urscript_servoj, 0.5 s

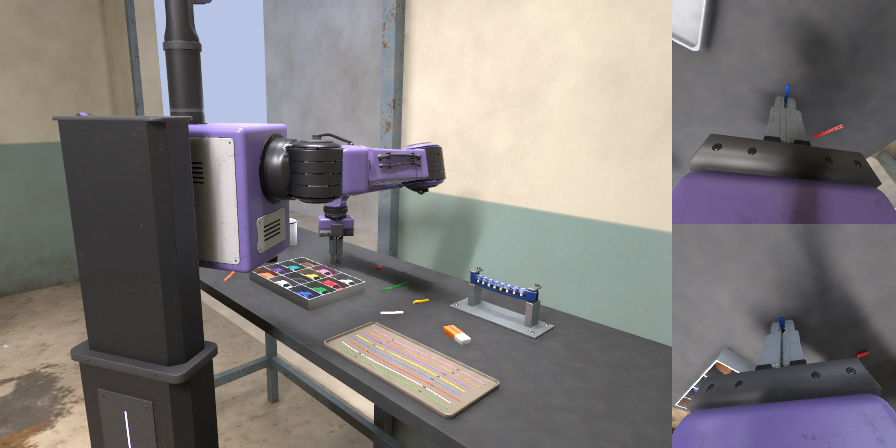R joints 88 34 76 94 -66 -89 -119, 513 -121 13, 0 0 -100, 43 -91 0, 6. L joints 108 52 47 85 -55 -74 33, 548 357 13, 0 0 -100, 22 97 0, 3. Torso joints 709. Base. Camera -700 -559 434, 91 33 -24, 34 -94 0
servoj([1.5372, 0.6001, 1.3265, 1.6346, -1.1568, -1.5580, -2.0784]) # right
rq_move(238) # right
servoj([1.8814, 0.9115, 0.8289, 1.4872, -0.9526, -1.2984, 0.5809]) # left
rq_move(247) # left
set_torso([0.709])
set_base([0.000, 0.000, 0.0000])

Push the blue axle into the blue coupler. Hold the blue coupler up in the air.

servoj([1.5677, 0.6268, 1.3391, 1.6665, -1.1193, -1.5555, -2.0570]) # right
rq_move(255) # right
servoj([1.9752, 0.9510, 0.8374, 1.5059, -0.8428, -1.4016, 0.5701]) # left
rq_move(255) # left
